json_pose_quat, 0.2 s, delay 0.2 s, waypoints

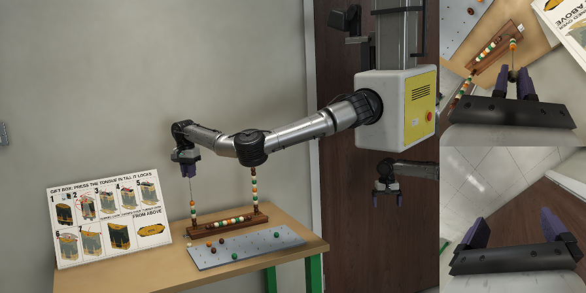R 140 -220 721, 0 0 -100, 78 62 0, 94. L 557 565 1016, 0 0 -100, 96 27 0, 19. Base. Camera -705 1537 1503, 72 -65 -24, -69 -72 -9
{"right": {"position": [0.140, -0.220, 0.721], "rotation": [0.000, 0.435, 0.900, 0.002], "gripper": 0.094}, "left": {"position": [0.557, 0.565, 1.016], "rotation": [0.000, 0.604, 0.797, -0.003], "gripper": 0.019}, "base": [0.000, 0.000, 0.000]}

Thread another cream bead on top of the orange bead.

{"right": {"position": [0.140, -0.220, 0.720], "rotation": [0.000, 0.432, 0.902, 0.001]}, "left": {"position": [0.557, 0.565, 1.000], "rotation": [0.001, 0.603, 0.797, 0.001], "gripper": 0.016}, "base": [0.000, 0.000, -0.001]}
